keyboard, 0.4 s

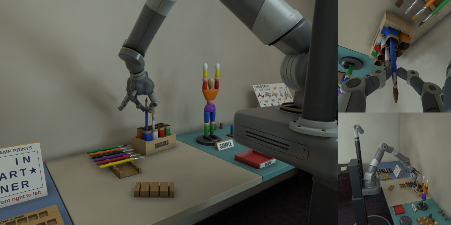R -102 191 1048, 11 84 54, -93 -10 34, 8, tips 0 -17 176, 30 113 167, 0 14 178, -30 114 166. Base. Camera 403, 0 20 98, 100 0 0

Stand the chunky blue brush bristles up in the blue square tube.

> f51 x8 index 0 1 -1 ring 0 1 -1
